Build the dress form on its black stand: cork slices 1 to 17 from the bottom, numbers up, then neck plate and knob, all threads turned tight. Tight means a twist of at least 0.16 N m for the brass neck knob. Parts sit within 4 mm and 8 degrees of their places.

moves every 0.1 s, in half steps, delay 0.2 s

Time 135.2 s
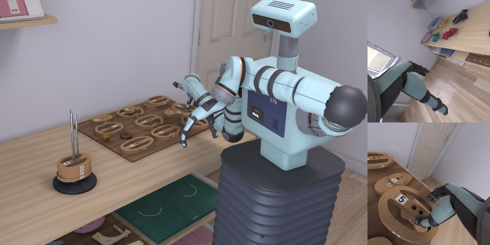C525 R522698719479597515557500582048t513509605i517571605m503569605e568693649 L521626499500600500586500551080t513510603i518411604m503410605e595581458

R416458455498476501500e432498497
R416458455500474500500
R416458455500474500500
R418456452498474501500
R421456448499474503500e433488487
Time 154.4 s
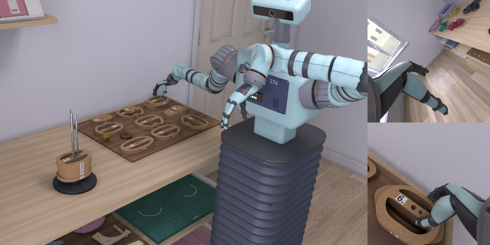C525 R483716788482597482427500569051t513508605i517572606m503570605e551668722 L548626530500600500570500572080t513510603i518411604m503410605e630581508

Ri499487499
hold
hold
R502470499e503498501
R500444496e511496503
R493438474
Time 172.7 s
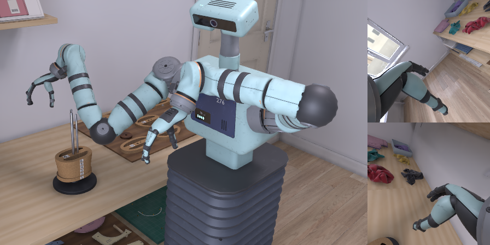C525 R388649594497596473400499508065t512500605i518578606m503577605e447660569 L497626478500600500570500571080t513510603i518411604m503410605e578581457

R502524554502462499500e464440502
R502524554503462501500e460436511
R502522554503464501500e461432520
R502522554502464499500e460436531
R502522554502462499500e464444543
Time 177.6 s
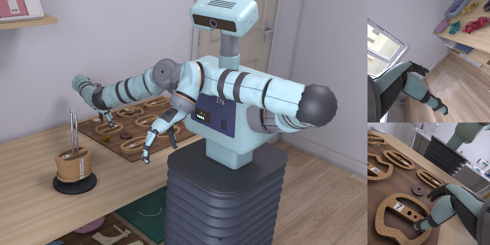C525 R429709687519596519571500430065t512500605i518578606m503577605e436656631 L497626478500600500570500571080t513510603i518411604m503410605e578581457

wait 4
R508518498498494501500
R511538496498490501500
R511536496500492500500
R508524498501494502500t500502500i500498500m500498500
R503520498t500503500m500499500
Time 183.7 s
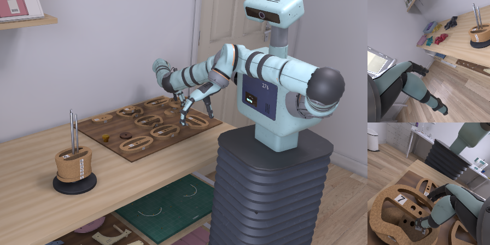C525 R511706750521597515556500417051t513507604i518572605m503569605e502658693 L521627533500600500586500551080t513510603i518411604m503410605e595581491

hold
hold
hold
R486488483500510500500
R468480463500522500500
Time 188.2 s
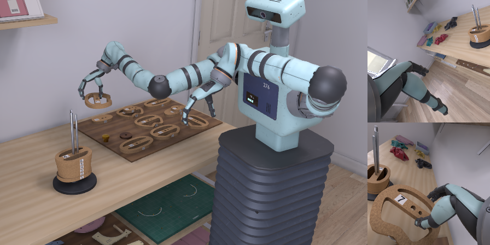C525 R420664652507597476404500474051t513507604i518572605m503569605e491638625 L522626533500600500586500551080t513510603i518411604m503410605e596581491

Re513578582
R503498501e515570597
Re516556608
R504500500e512532576
Re506512531
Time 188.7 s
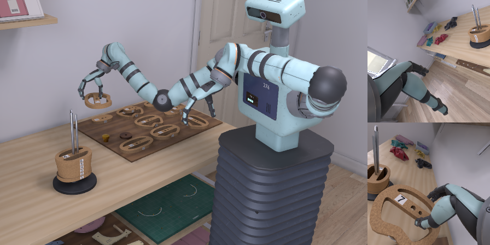C525 R420664652507597476404500474051t513507604i518572605m503569605e494660644 L522626533500600500586500551080t513510603i518411604m503410605e596581491

hold
hold
hold
R503484489500510500500
R503472477500520500500
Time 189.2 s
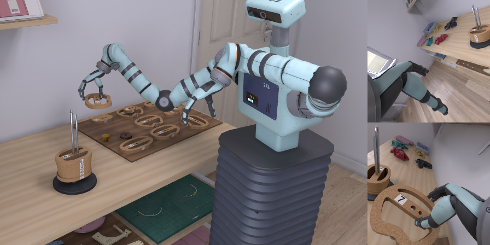C525 R420665652507597475404500473051t513507604i518572605m503569605e496664654 L522626533500600500586500551080t513510603i518411604m503410605e596581491

R502464467500530500500
R503458460500536500500
R502456458500536500500
R502458458500536500500
R500456459501538502500
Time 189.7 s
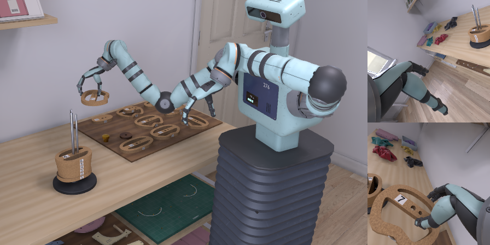C525 R420657644501597474400500498051t513507604i518572605m503569605e496663647 L522626533500600500586500551080t513510603i518411604m503410605e596581491

R500456459501538502500
R502458458500536500500
R502456458500536500500
R501456449500536500500
R500458438500536500500
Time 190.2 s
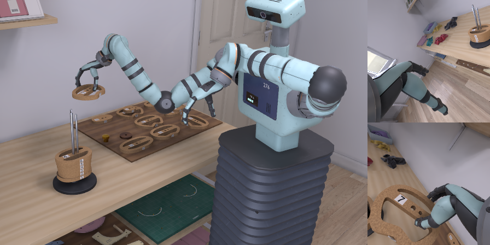C525 R419646633491597476406500533051t513507604i518572605m503569605e495658635 L522626533500600500586500551080t513510603i518411604m503410605e596581491

R497464421500534500500
R498470405500530500500
R498476398501524502500e504450454
R496482399501518502500e503450464
R496490415500512500500
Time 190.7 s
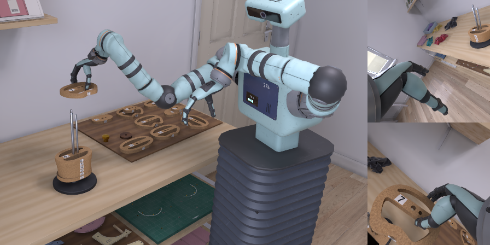C525 R418637611485597480421500561051t513507604i518572605m503569605e496646621 L522626533500600500586500551080t513510603i518411604m503410605e596581491

R499494436498506501500
R499494466498502501500
hold
hold
R502498503
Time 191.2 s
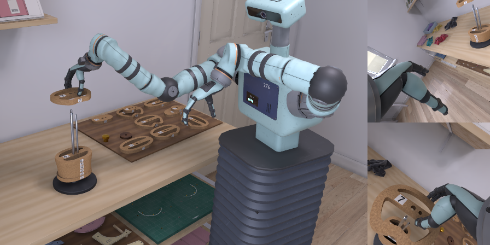C525 R416635594482597482426499567051t513507604i518572605m503569605e497636613 L523626533500600500586500551080t513510603i518411604m503410605e596581491

hold
hold
R504498503
R503498505
hold
hold
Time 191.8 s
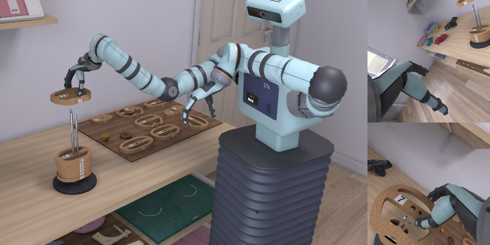C525 R417635594483597482426499567051t513507604i518572605m503569605e497636613 L522626533500600500586500551080t513510603i518411604m503410605e596581491

hold
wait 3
R503518501
R503538501500502500500
R502542503
R502538503499502498500
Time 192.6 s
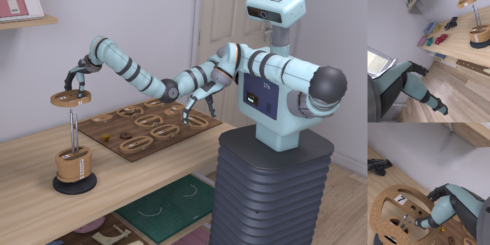C525 R417638594482597482426499567051t513507604i518572605m503569605e497638614 L523626533500600500586500551080t513510603i518411604m503410605e596581491

R501528502
R501516502
R504512503
R505514504
R504512503
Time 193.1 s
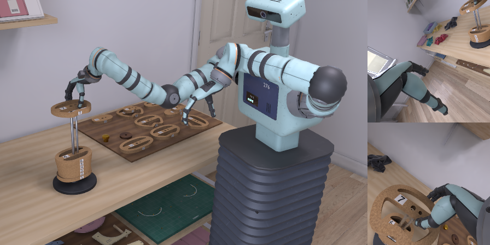C525 R416647594483597482427500568051t513507604i518572605m503569605e499643615 L522626533500600500586500551080t513510603i518411604m503410605e596581491

R501508502t499522498i499489500m501489499
R501504502
R501504502
R501504502
R501504502
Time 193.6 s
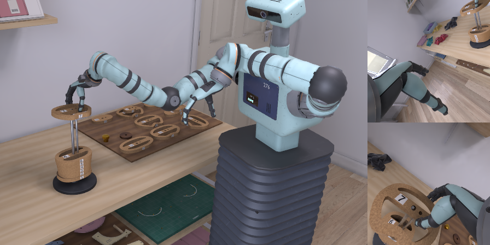C525 R416650594483597482427500568052t512507605i517572606m504570606e499646615 L522626533500600500586500551080t513510603i518411604m503410605e596581491

R503502501
hold
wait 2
Rt501522497
R502498503
R502506503
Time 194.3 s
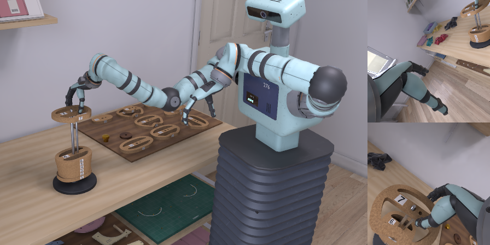C525 R416652594483597482427500568052t512507605i517572606m504570606e500646615 L522626533500600500586500551080t513510603i518411604m503410605e596581491

R504518503502502499500
R503538501
R501556502
R502574503e505538522
R504586503e507542526
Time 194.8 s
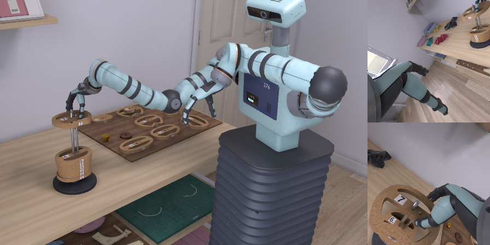C525 R416658594483597483427500569051t512507605i517572606m504569606e500649616 L523626533500600500586500551080t513510603i518411604m503410605e596581491

R502590503
R501588502
R502574503
R502556503
R504538503
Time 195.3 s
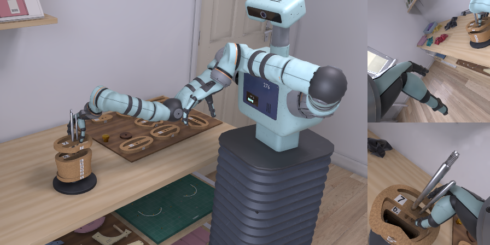C525 R416682594484597483427500569051t512507605i517572606m504569606e503660622 L523626533500600500586500551080t513510603i518411604m503410605e596581491

R501520502t501517498i500492499m500492498
R501508502t500506500i500497500m500497500
R504502503t500499500i500501500m500501500
Rt500499500i500502500
Rt500499500i500502500m500502500
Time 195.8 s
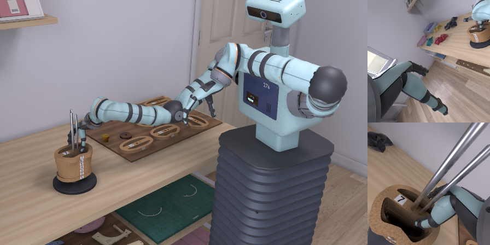C525 R416690594483597483427500569053t513506605i518572606m504570606e504663624 L523626533500600500586500551080t513510603i518411604m503410605e596581491

Rt500498500i500502500m500502500
R501496502t500496500i500505500m500506500
Ri500504500m500507500
Ri500502500
Rm500502499
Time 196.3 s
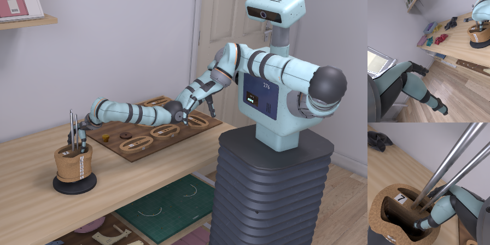C525 R416691594483597483427500569061t513502605i518577606m504575606e505663624 L522626533500600500586500551080t513510603i518411604m503410605e596581491

R501494502
hold
hold
hold
R504478503
R506462506
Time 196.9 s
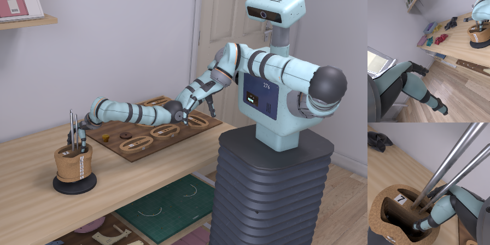C525 R416690594483597483427500569065t512500605i518578606m504578605e504663624 L522626533500600500586500551080t513510603i518411604m503410605e596581491

R519466522
R537476537
R553484555e538552518
R564488570e546558525
R565492580e549556526
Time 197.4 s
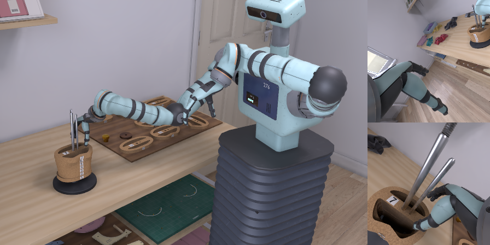C525 R420684598483597482427500569065t513500605i518578606m504578605e508666624 L522626533500600500586500551080t513510603i518411604m503410605e596581491

R560496588i500501500m500501500e542548527
R548500595503500496500e534538532
R537504599504502495500e523530537
R526510600506502494500
R516512603
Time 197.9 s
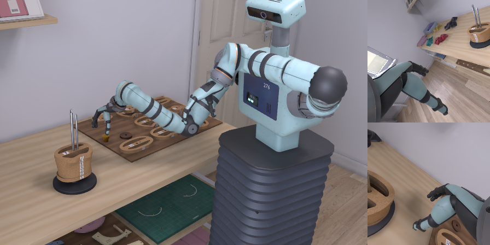C525 R436683620483597482427500569066t513500605i518579606m504579605e520681632 L523626533500600500586500551080t513510603i518411604m503410605e596581491

R512512603505500497500
R509512603506500494500
R508512601504502495500e501512559
R509512603505502497500
R509512603505500497500
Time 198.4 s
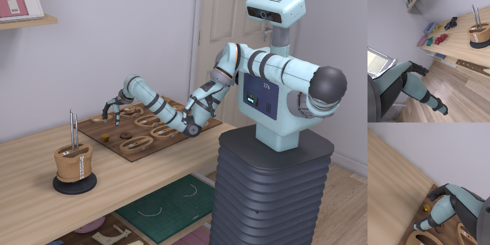C525 R440686648487598487428500569066t513500605i518579606m504579605e523687644 L522626533500600500586500551080t513510603i518411604m503410605e596581491

R509512603504500495500
R509512603504502495500
R508512601505502497500e506500568
R508512601505500497500e509498573
R509512603504500495500e508494569
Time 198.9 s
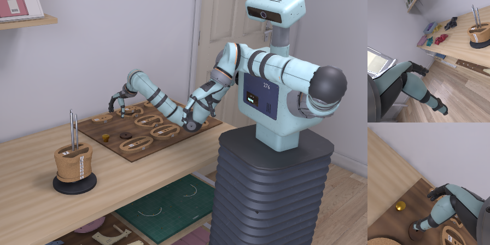C525 R442691677491599490428500570066t513500605i518579606m504579605e524689661 L522626533500600500586500551080t513510603i518411604m503410605e596581491

R509512603504502495500e509490566
R508512601505502497500
R510512600505500497500
R510512600505500497500
R510510600505500497500
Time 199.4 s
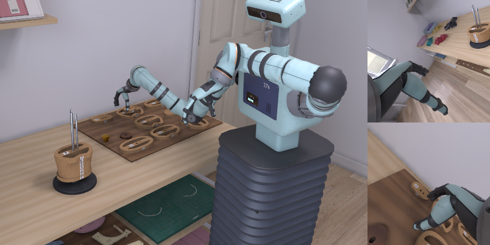C525 R444695705495600495429500570066t513500605i518579606m504579605e527687680 L522626533500600500586500551080t513510603i518411604m503410605e596581491

R510512600505500497500
R509514594503502498500
R507514583503502498500
R506512565
R507514546
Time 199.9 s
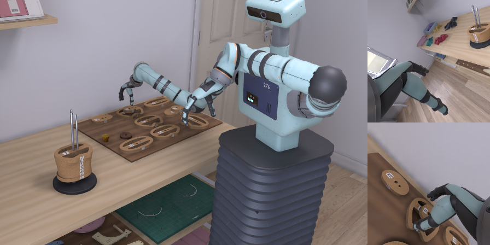C525 R446700732499600498429501570066t513500605i518579606m504579605e529681695 L522626533500600500586500551080t513510603i518411604m503410605e596581491

R506516536503500501500
R504514532
R504508519
R503500505
hold
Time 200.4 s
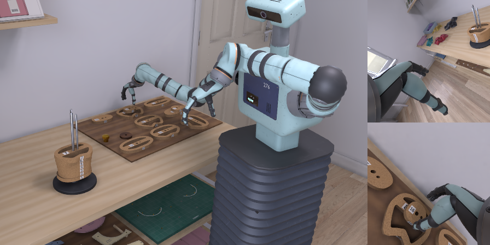C525 R447705746500600500429500570066t513500605i518579606m504579605e530677702 L522626533500600500586500551080t513510603i518411604m503410605e596581491

hold
hold
hold
R503496496
hold
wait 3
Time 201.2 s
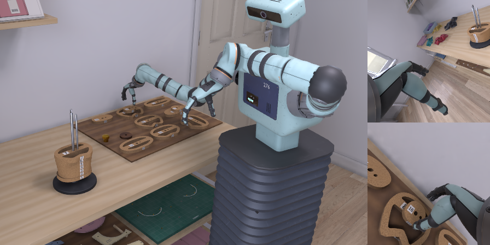C525 R447706746500600500429500570066t513500605i518579606m504579605e531677702 L522626533500600500586500551080t513510603i518411604m503410605e595581491

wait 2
R503518498500498500500
R505538497
R506536499500498500500
R504526500t500503500i500499500m500497500
R502518499t500504500i500497499m500496500
R502516499t500503500
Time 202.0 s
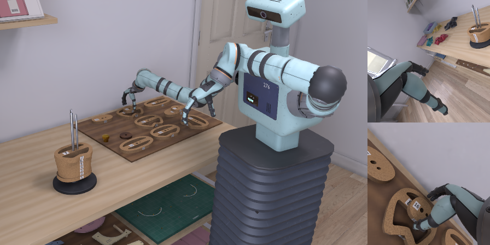C525 R447713746500600500428500569066t513500605i518579606m504579605e532678702 L522626533500600500586500551080t513510603i518411604m503410605e595581491

R502508499t500501500i500500499m500499500
Rt500505500i500498500m500498500
Rt500501500m500499500
Rt500502500i500495500m500497500
Rt500504500i500494500m500495500
Ri500494500m500495500
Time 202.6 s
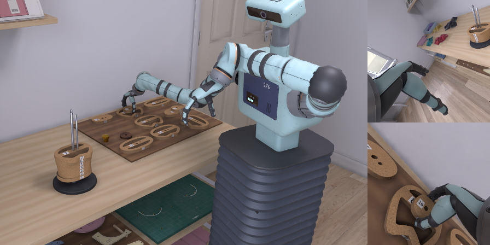C525 R447716746500600500428500569057t513506605i518575605m504574605e532678701 L522626533500600500586500551080t513510603i518411604m503410605e595581491

Rt500499500i500499500m500495500
Rt500504500i500497500m500499500
Rt501512500i500493500m500498500
Rt501520498i500489499m500496499
Rt501520498i500489499m500495499
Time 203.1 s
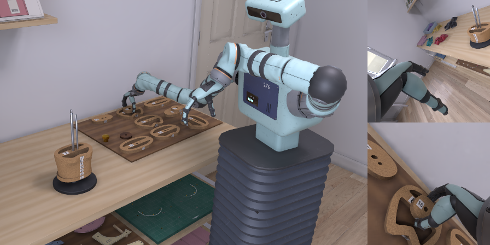C525 R447716746500600500428500569053t513505605i518571605m504570605e532678701 L522626533500600500586500551080t513510603i518411604m503410605e595581491

Ri500487499m500494499
Rm500493499
Ri499487499
hold
hold
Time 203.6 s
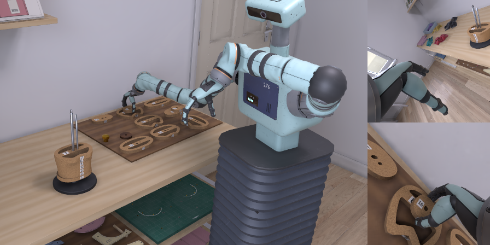C525 R447716746500600500428500569050t513508605i518570605m504571605e532678701 L522626533500600500586500551080t513510603i518411604m503410605e595581491

R503470498
R502448495
R492448473
R480462447
R469478423
